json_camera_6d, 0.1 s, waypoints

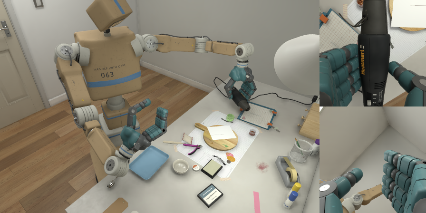R -25 11 831, 54 -84 6, 81 53 24, 43, tips 0 -36 180, 43 33 184, 14 33 184, -14 33 184, -43 33 184. L 469 -73 1262, 5 86 51, -99 12 -10, 57, tips 0 45 180, 43 -38 184, 14 -38 184, -14 -38 184, -43 -38 184. Camera 1605, 0 -81 -59
{"right": {"position": [-0.025, 0.011, 0.831], "rotation": [0.235, 0.085, -0.968, 0.811, 0.532, 0.243], "gripper": 0.043, "thumb": [0.000, -0.036, 0.180], "index": [0.043, 0.033, 0.184], "middle": [0.014, 0.033, 0.184], "ring": [-0.014, 0.033, 0.184], "little": [-0.043, 0.033, 0.184]}, "left": {"position": [0.469, -0.073, 1.262], "rotation": [0.152, 0.497, -0.854, -0.987, 0.123, -0.104], "gripper": 0.057, "thumb": [0.000, 0.045, 0.180], "index": [0.043, -0.038, 0.184], "middle": [0.014, -0.038, 0.184], "ring": [-0.014, -0.038, 0.184], "little": [-0.043, -0.038, 0.184]}}

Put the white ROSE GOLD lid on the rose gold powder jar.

{"right": {"position": [-0.024, 0.010, 0.831], "rotation": [0.235, 0.085, -0.968, 0.811, 0.532, 0.243], "gripper": 0.043, "thumb": [0.000, -0.036, 0.180], "index": [0.043, 0.032, 0.183], "middle": [0.014, 0.032, 0.183], "ring": [-0.014, 0.032, 0.183], "little": [-0.043, 0.032, 0.183]}, "left": {"position": [0.423, -0.025, 1.272], "rotation": [-0.010, 0.486, -0.874, -1.000, 0.016, 0.020], "gripper": 0.042, "thumb": [0.000, 0.017, 0.174], "index": [0.043, -0.027, 0.182], "middle": [0.014, -0.027, 0.182], "ring": [-0.014, -0.026, 0.182], "little": [-0.043, -0.020, 0.177]}}
